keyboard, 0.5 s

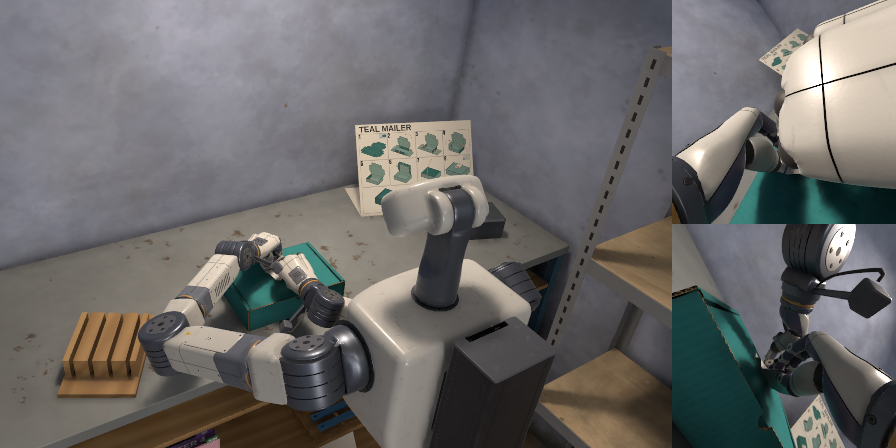R -54 981 1292, -12 56 82, -66 -67 35, 0, tips 15 42 124, 23 56 123, 6 50 125, -10 43 56, -22 41 51. L -88 1000 1352, 17 90 40, -37 43 -82, 0, tips 15 -44 123, 24 -51 125, 7 -51 125, -9 -42 60, -21 -40 54. Base. Camera 1923, 4 54 84, 100 -8 0

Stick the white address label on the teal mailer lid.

R> thumb 1 8 -4 index -1 -5 -3 middle 0 -3 -2 L> f2 thumb 2 -8 -5 index -1 5 -2 middle -1 4 -3 ring 0 -2 -3 little -1 -3 -4
